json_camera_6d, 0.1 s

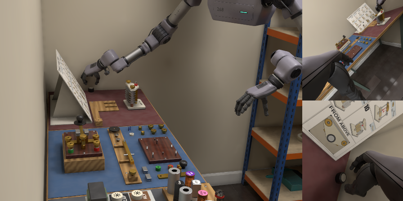R -350 -105 2178, -11 68 72, -99 -8 -8, 43, tips 15 18 124, 23 75 126, 5 76 125, -11 40 66, -27 38 59. L 401 46 1487, -10 93 34, 99 10 3, 96, tips 15 12 123, 26 -105 124, 5 -106 125, -16 -106 122, -40 -102 103. Base. Camera 721, 5 -94 -34
{"right": {"position": [-0.350, -0.105, 2.178], "rotation": [-0.002, 0.729, -0.684, -0.993, -0.079, -0.082], "gripper": 0.043, "thumb": [0.015, 0.018, 0.124], "index": [0.023, 0.075, 0.126], "middle": [0.005, 0.076, 0.125], "ring": [-0.011, 0.040, 0.066], "little": [-0.027, 0.038, 0.059]}, "left": {"position": [0.401, 0.046, 1.487], "rotation": [0.004, -0.343, 0.939, 0.995, 0.097, 0.031], "gripper": 0.096, "thumb": [0.015, 0.012, 0.123], "index": [0.026, -0.105, 0.124], "middle": [0.005, -0.106, 0.125], "ring": [-0.016, -0.106, 0.122], "little": [-0.040, -0.102, 0.103]}, "base": [0.000, 0.000, 0.000]}

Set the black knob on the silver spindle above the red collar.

{"right": {"position": [-0.350, -0.099, 2.180], "rotation": [-0.002, 0.729, -0.684, -0.993, -0.080, -0.082], "gripper": 0.043, "thumb": [0.015, 0.018, 0.124], "index": [0.023, 0.075, 0.126], "middle": [0.005, 0.075, 0.125], "ring": [-0.011, 0.040, 0.066], "little": [-0.027, 0.038, 0.059]}, "left": {"position": [0.401, 0.045, 1.487], "rotation": [0.004, -0.343, 0.939, 0.995, 0.096, 0.031], "gripper": 0.096, "thumb": [0.015, 0.012, 0.123], "index": [0.026, -0.105, 0.124], "middle": [0.005, -0.106, 0.125], "ring": [-0.016, -0.106, 0.122], "little": [-0.040, -0.102, 0.103]}, "base": [0.000, 0.000, 0.000]}
